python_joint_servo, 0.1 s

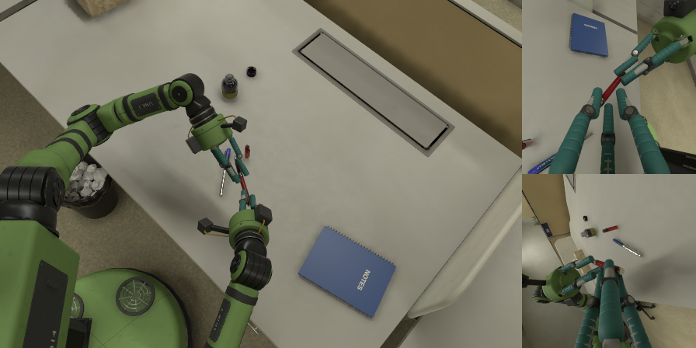R joints 70 -3 -70 71 -90 50 -145, 475 269 168, -2 84 -54, 43 -48 -77, 14. L joints -1 53 26 110 -80 80 11, 455 328 173, 51 -67 -55, -21 -71 67, 24. Torso joints 622. Camera 454 -104 1103, 5 42 -90, 100 -2 5
right.servo_j([1.220, -0.056, -1.229, 1.245, -1.573, 0.865, -2.535])
right.gripper.move(0.014)
left.servo_j([-0.022, 0.928, 0.454, 1.917, -1.404, 1.401, 0.185])
left.gripper.move(0.024)
torso.move(0.622)

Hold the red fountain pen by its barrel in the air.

right.servo_j([1.224, -0.032, -1.236, 1.279, -1.594, 0.856, -2.500])
right.gripper.move(0.009)
left.servo_j([-0.056, 0.944, 0.526, 1.956, -1.395, 1.431, 0.185])
left.gripper.move(0.027)
